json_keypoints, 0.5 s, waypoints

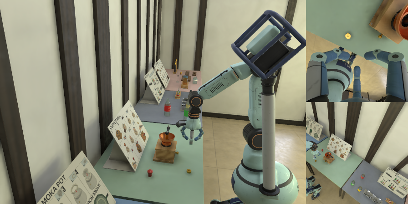R 290 83 173, 0 0 -100, 19 -98 1, 39, tips 0 -28 132, 24 14 133, -24 14 133. Base. Camera 73 1261 855, 33 -87 -36, -93 -37 3
{"arm": {"points": [290.1, 83.6, 293.4, 284.8, 111.9, 173.3, 295.9, 54.1, 173.6], "thumb": [0.0, -27.5, 132.5], "index": [23.7, 14.0, 132.7], "middle": [-23.6, 13.7, 132.7]}, "base": [0.0, 0.0, 0.000]}

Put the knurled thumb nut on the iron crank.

{"arm": {"points": [285.9, 96.2, 265.2, 268.3, 119.0, 145.0, 304.6, 72.5, 145.3], "thumb": [0.0, -27.7, 132.5], "index": [23.9, 14.2, 132.8], "middle": [-23.8, 13.7, 132.8]}, "base": [-0.6, -0.2, 0.000]}
